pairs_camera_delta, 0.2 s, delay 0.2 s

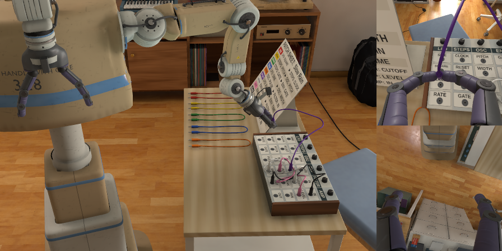R -300 -45 947, 1 82 57, 96 -17 23, 126, tips 0 -74 146, 0 74 147. L 317 -10 1540, 72 52 46, 12 56 -82, 5, tips 0 12 129, 0 -10 130. Base. Camera 1732, -2 -82 -57

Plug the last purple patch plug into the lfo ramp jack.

R: position x=+0 y=+0 z=+0 | L: position x=+1 y=+20 z=+15 rotation rx=+0.2 ry=+0.5 rz=-0.4 grip=-5 thumb thumb_x=+0 thumb_y=-18 thumb_z=-13 index index_x=+0 index_y=+27 index_z=-21 | base forward=+0 left=+0 turn_left=+0.0
